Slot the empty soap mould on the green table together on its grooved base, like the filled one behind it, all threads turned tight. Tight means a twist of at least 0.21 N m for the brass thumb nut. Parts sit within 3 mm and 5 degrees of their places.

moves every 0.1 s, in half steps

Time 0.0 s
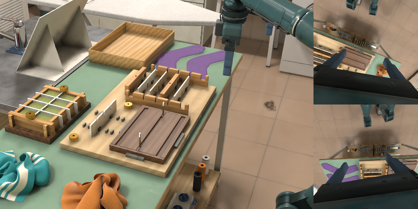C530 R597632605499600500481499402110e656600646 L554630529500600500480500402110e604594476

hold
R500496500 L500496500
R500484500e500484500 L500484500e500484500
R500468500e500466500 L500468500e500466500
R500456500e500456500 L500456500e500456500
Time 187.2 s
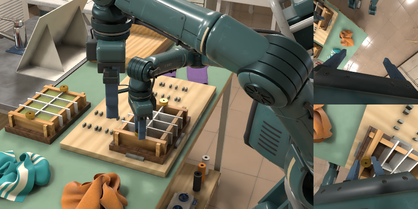C530 R493690528499600500463500593036e538649587 L485604434500600500506500400110e547567396

R500500500500464500500
hold
hold
R500500500500502500464
hold
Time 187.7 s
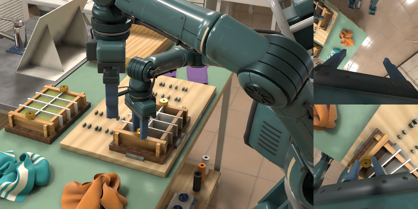C530 R493690528499600500449500586033e538649587 L485604434500600500506500400110e547567396

hold
hold
R500500500500524500500
R500500500500566500500
R500500500500598500500
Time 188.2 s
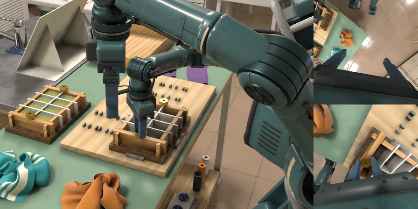C530 R493690528499600500469500595029e538649587 L485604434500600500506500400110e546567396

R500500500500610500500
R500500500500588500500
R500500500499544498500
hold
hold
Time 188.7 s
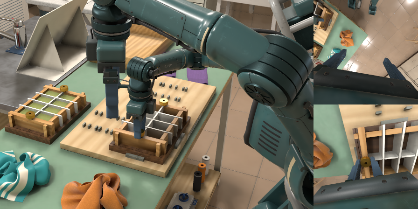C530 R493690528500600500527500596029e538651587 L485604434500600500506500400110e546567396

R500500500498502501516
hold
hold
hold
R500496500
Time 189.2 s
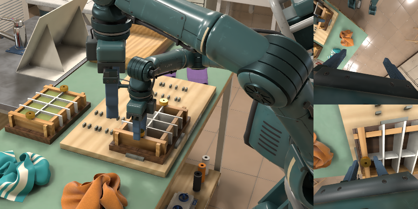C530 R493690528499600499527501596045e538651587 L485604434500600500506500400110e546567396

R500476500
R501452502e490476501
R504424505e489446509
R507404512503500500500e492426512
R517400523e507422518
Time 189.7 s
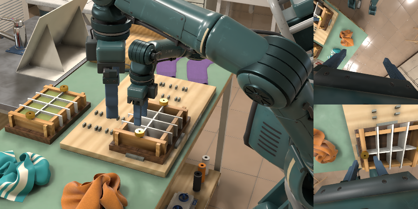C530 R493675529499600500527501596045e536641588 L485604434500600500506500400110e546568396

R523406533e523426525
R523428533e525450521 Le500504500
R518450524e517472514
R510474512e511488507
Re507492502
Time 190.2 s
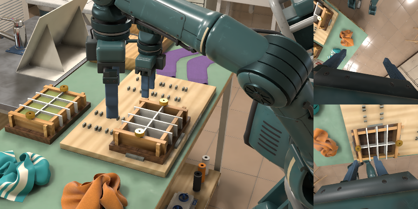C530 R498658536499600500527501596045e541629593 L485604434500600500506500400110e546567396

hold
hold
hold
R500500500
hold
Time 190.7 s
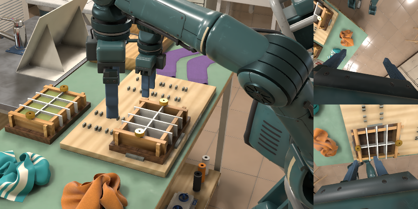C530 R499658536499600500527500596045e541628593 L485604434500600500506500400110e546567395

hold
hold
hold
hold
hold
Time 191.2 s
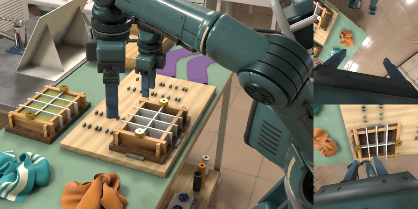C530 R499658536499600500527500596045e541628593 L485604434500600500506500400110e546567395

done
